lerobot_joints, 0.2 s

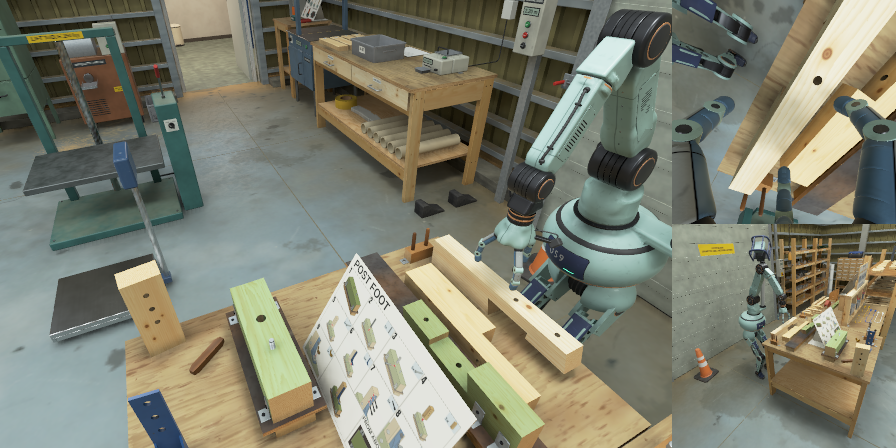R joints -8 13 126 -2 32 6, 359 49 145, 0 0 -100, 100 7 0, 122, tips 0 -69 147, 60 35 147, -60 35 147. Torso joints 260. Base. Camera 1049 596 845, -30 -75 -58, -92 39 -2
{"j1.pos": -7.5, "j2.pos": 13.1, "j3.pos": 125.9, "j4.pos": -2.2, "j5.pos": 32.4, "j6.pos": 5.6, "grip.pos": 86, "thumb_x.pos": 0.0, "thumb_y.pos": -68.8, "thumb_z.pos": 146.7, "index_x.pos": 59.8, "index_y.pos": 34.7, "index_z.pos": 146.8, "middle_x.pos": -59.7, "middle_y.pos": 34.7, "middle_z.pos": 146.8, "t1.pos": 260.1, "forward.pos": 0.0, "left.pos": 0.0, "turn_left.pos": 0.0}

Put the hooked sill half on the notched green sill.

{"j1.pos": -5.3, "j2.pos": 15.2, "j3.pos": 124.7, "j4.pos": -1.6, "j5.pos": 31.5, "j6.pos": 2.9, "grip.pos": 86, "thumb_x.pos": 0.0, "thumb_y.pos": -69.0, "thumb_z.pos": 146.6, "index_x.pos": 60.0, "index_y.pos": 34.9, "index_z.pos": 146.7, "middle_x.pos": -60.0, "middle_y.pos": 34.9, "middle_z.pos": 146.7, "t1.pos": 260.1, "forward.pos": 0.0, "left.pos": 0.0, "turn_left.pos": 0.0}
